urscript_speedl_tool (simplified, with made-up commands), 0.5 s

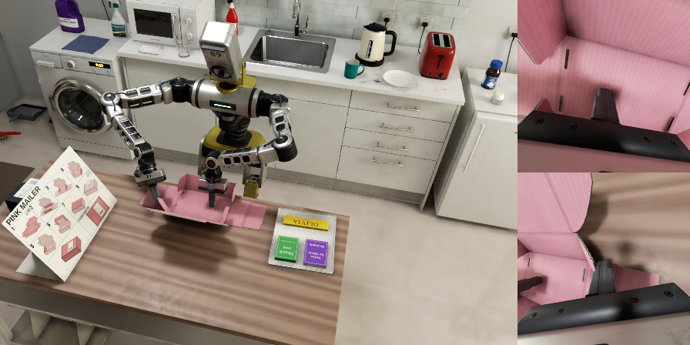R -374 1328 1346, 27 81 -52, -96 25 -10, 0. L -152 1357 1361, -5 98 -19, -97 0 25, 0. Base. Camera 1373, 2 65 76, 100 -3 0

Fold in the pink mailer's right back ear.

right: speedl(in_tool([-0.015, -0.119, 0.003, 0.00, 0.03, -0.01]), a=5)
right: rq_move(254)
left: speedl(in_tool([0.000, 0.000, 0.000, 0.00, 0.00, 0.00]), a=5)
left: rq_move(253)
set_base([0.000, 0.000, 0.000])
